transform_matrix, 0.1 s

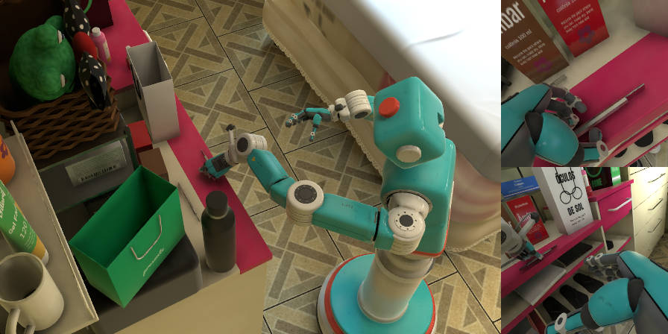R 359 -112 811, 37 86 -36, 91 -41 -3, 63, tips 10 -8 81, 14 69 82, 3 70 83, -8 70 80, -19 69 68. L 555 29 757, 29 -28 -91, -70 -71 0, 12, tips 11 -16 73, 11 -46 73, 4 -29 49, -7 -27 44, -14 -26 39. Camera 223 835 2095, 15 -52 -84, -96 -29 1
right matrix: 0.175 0.911 0.373 0.359 0.313 -0.411 0.856 -0.112 0.934 -0.033 -0.357 0.811; gripper: 0.063; thumb: 0.010 -0.008 0.081; index: 0.014 0.069 0.082; middle: 0.003 0.070 0.083; ring: -0.008 0.070 0.080; little: -0.019 0.069 0.068
left matrix: 0.654 -0.699 0.288 0.555 -0.640 -0.715 -0.283 0.029 0.404 0.001 -0.915 0.757; gripper: 0.012; thumb: 0.011 -0.016 0.073; index: 0.011 -0.046 0.073; middle: 0.004 -0.029 0.049; ring: -0.007 -0.027 0.044; little: -0.014 -0.026 0.039

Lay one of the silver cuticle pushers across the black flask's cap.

right matrix: 0.175 0.911 0.373 0.359 0.314 -0.411 0.856 -0.112 0.933 -0.032 -0.358 0.811
left matrix: 0.654 -0.700 0.289 0.555 -0.640 -0.715 -0.283 0.030 0.404 0.000 -0.915 0.753; gripper: 0.011; index: 0.010 -0.046 0.073; ring: -0.007 -0.027 0.043
